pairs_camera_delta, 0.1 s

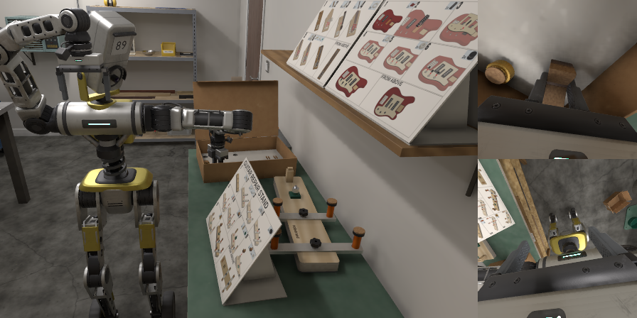R -453 -188 1008, -4 91 42, -99 2 -13, 110. L -104 52 1649, -4 91 42, 61 36 -71, 35. Base. Camera 783, 4 -91 -42

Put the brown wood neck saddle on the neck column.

L: position x=+1 y=-25 z=-12 grip=-35 | base forward=+0 left=+0 turn_left=+0.0
